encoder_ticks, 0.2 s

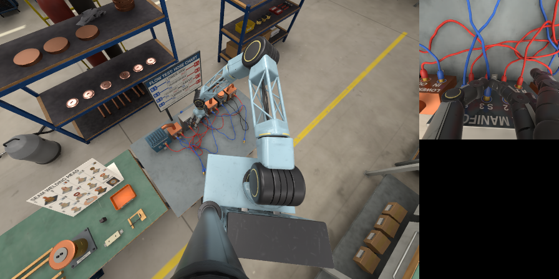R joints -3 77 37 97 102 -36 130, 613 337 128, 1 2 -100, -74 67 0, 0, tips 0 -12 176, 30 95 176, 0 7 178, -30 95 176. Torso joints 897. Base. Head 5 68. Camera -4 207 1173, 38 4 -92, 10 -100 0
2016,2924,2471,3149,3205,1636,3523,0,0,-12,176,30,95,176,0,7,178,-30,95,176,897,0,0,2048,2110,2816

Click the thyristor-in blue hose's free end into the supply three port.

2012,2930,2477,3131,3210,1633,3512,0,0,2,169,30,99,174,0,-14,167,-30,98,175,897,0,0,2048,2108,2816
